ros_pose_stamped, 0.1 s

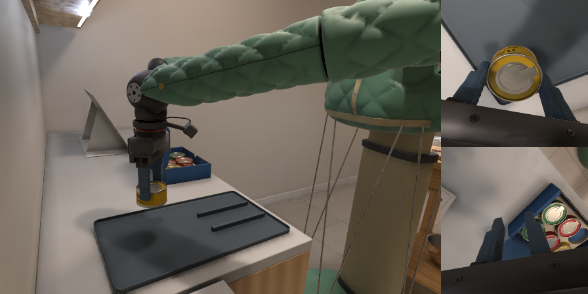R 803 -383 1023, -3 12 -99, -93 35 7, 28. L 875 233 961, -1 1 -100, 40 92 0, 65. Base. Camera 904 801 1204, -30 -92 -25, -95 30 5
right_pose: {position: {x: 0.8027, y: -0.3832, z: 1.0228}, orientation: {x: -0.567, y: 0.822, z: 0.057, w: 0.022}}
right_gripper: {position: 0.0282}
left_pose: {position: {x: 0.8746, y: 0.2329, z: 0.9607}, orientation: {x: -0.205, y: -0.979, z: -0.002, w: 0.004}}
left_gripper: {position: 0.0648}
base: {forward: 0.0000, left: 0.0000, turn_left: 0.000}

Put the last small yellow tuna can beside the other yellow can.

right_pose: {position: {x: 0.8033, y: -0.3834, z: 1.0219}, orientation: {x: -0.567, y: 0.822, z: 0.057, w: 0.021}}
left_pose: {position: {x: 0.8327, y: 0.1877, z: 0.9613}, orientation: {x: -0.110, y: -0.994, z: -0.003, w: 0.019}}
left_gripper: {position: 0.0549}
